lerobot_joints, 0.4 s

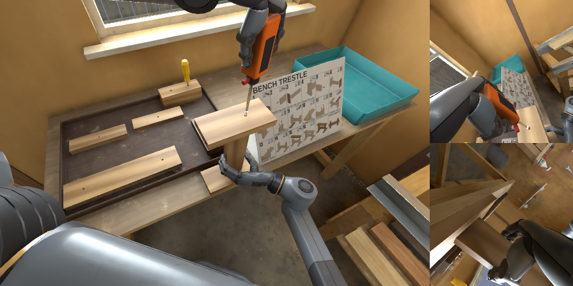R joints -3 12 -26 85 -71 56 -16, 469 59 952, 74 67 1, -67 74 -1, 63, tips 17 8 124, 27 87 125, 6 88 124, -16 88 121. L joints 110 80 -77 133 91 -62 55, 483 46 1300, 4 -3 -100, -87 48 -5, 35, tips 15 -19 123, 26 -70 125, 6 -71 125, -14 -63 121. Torso joints 753. Base. Camera 117 21 1499, 57 17 -80, 29 -96 0
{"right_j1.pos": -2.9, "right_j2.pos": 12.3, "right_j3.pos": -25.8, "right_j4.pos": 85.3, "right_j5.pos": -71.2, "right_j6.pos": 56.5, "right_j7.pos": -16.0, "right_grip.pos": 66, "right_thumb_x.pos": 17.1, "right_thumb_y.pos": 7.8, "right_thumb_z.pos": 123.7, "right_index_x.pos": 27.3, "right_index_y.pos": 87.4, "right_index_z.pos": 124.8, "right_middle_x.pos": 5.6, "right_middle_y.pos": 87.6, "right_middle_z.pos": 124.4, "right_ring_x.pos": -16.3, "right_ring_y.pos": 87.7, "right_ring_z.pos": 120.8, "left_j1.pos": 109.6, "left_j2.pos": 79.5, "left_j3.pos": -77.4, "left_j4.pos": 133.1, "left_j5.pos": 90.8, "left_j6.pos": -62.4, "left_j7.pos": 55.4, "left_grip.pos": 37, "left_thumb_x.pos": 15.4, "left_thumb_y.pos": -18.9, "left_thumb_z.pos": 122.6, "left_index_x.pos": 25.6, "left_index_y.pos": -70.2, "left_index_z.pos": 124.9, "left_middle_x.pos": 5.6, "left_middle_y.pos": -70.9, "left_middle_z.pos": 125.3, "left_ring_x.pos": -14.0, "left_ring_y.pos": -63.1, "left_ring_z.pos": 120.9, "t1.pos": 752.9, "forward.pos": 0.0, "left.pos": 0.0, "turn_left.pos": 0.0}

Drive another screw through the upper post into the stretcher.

{"right_j1.pos": -2.9, "right_j2.pos": 12.3, "right_j3.pos": -25.8, "right_j4.pos": 84.9, "right_j5.pos": -71.2, "right_j6.pos": 56.5, "right_j7.pos": -16.0, "right_grip.pos": 50, "right_thumb_x.pos": 22.5, "right_thumb_y.pos": 55.9, "right_thumb_z.pos": 110.7, "right_index_x.pos": 28.3, "right_index_y.pos": 60.0, "right_index_z.pos": 121.7, "right_middle_x.pos": 3.6, "right_middle_y.pos": 70.8, "right_middle_z.pos": 121.4, "right_ring_x.pos": -21.3, "right_ring_y.pos": 80.9, "right_ring_z.pos": 120.0, "left_j1.pos": 108.2, "left_j2.pos": 79.3, "left_j3.pos": -78.7, "left_j4.pos": 133.7, "left_j5.pos": 89.0, "left_j6.pos": -61.3, "left_j7.pos": 55.8, "left_grip.pos": 21, "left_thumb_x.pos": 21.3, "left_thumb_y.pos": -61.7, "left_thumb_z.pos": 106.1, "left_index_x.pos": 23.6, "left_index_y.pos": -42.2, "left_index_z.pos": 114.8, "left_middle_x.pos": 5.6, "left_middle_y.pos": -53.7, "left_middle_z.pos": 119.2, "left_ring_x.pos": -14.5, "left_ring_y.pos": -63.0, "left_ring_z.pos": 120.9, "t1.pos": 752.0, "forward.pos": 0.0, "left.pos": 0.0, "turn_left.pos": 0.0}
